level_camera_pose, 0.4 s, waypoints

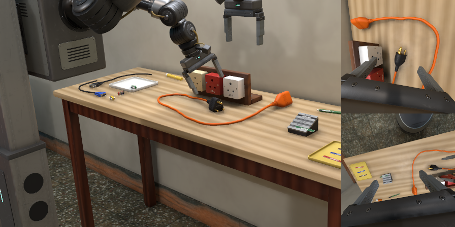R 202 295 1507, 0 100 0, -68 0 74, 110. L 100 498 1769, 38 92 3, -83 36 -42, 110. Camera 613, -3 32 95, 100 8 0
R551574627500600500432500574110 L525624692538592503417536458110

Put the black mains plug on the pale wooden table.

L525614692538593503416535458110
